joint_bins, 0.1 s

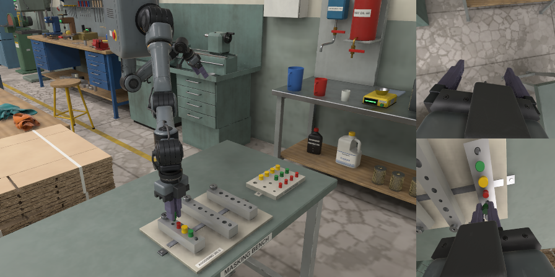R joints -9 27 110 63 -4 -91 -33, -123 -771 903, 0 0 -100, -95 -32 0, 14. L joints -9 -5 4 135 -45 -92 38, 430 201 1084, 56 0 -83, 0 -100 0, 94. Torso joints 577. Base. Camera -405 -1616 1526, 40 83 -39, 90 -44 -2

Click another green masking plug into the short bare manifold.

127 129 129 126 128 129 128 0 128 128 128 128 128 128 128 255 128 128 128 128
